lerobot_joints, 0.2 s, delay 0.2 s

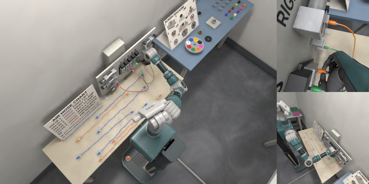R joints 15 48 4 87 46 -88 108, 537 -445 178, 47 53 -71, -12 -76 -64, 0, tips 16 36 106, 18 57 108, 6 45 63, -10 43 56, -22 41 51. Torso joints 783. Base. Camera -30 269 1702, 23 -31 -92, -73 -68 4
{"j1.pos": 14.5, "j2.pos": 48.2, "j3.pos": 3.7, "j4.pos": 87.1, "j5.pos": 46.3, "j6.pos": -87.6, "j7.pos": 108.0, "grip.pos": 0, "thumb_x.pos": 15.7, "thumb_y.pos": 35.9, "thumb_z.pos": 105.7, "index_x.pos": 18.4, "index_y.pos": 57.5, "index_z.pos": 107.7, "middle_x.pos": 6.3, "middle_y.pos": 45.0, "middle_z.pos": 62.7, "ring_x.pos": -10.1, "ring_y.pos": 43.3, "ring_z.pos": 55.6, "little_x.pos": -21.9, "little_y.pos": 41.5, "little_z.pos": 50.9, "t1.pos": 782.7, "forward.pos": 0.0, "left.pos": 0.0, "turn_left.pos": 0.0}

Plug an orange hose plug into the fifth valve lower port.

{"j1.pos": 18.6, "j2.pos": 47.3, "j3.pos": 1.0, "j4.pos": 84.3, "j5.pos": 44.5, "j6.pos": -89.2, "j7.pos": 110.0, "grip.pos": 0, "thumb_x.pos": 20.4, "thumb_y.pos": 54.5, "thumb_z.pos": 94.8, "index_x.pos": 22.4, "index_y.pos": 39.4, "index_z.pos": 95.7, "middle_x.pos": 6.4, "middle_y.pos": 45.1, "middle_z.pos": 62.7, "ring_x.pos": -10.2, "ring_y.pos": 43.6, "ring_z.pos": 55.4, "little_x.pos": -21.4, "little_y.pos": 41.1, "little_z.pos": 50.8, "t1.pos": 782.7, "forward.pos": 0.1, "left.pos": 0.0, "turn_left.pos": 0.0}
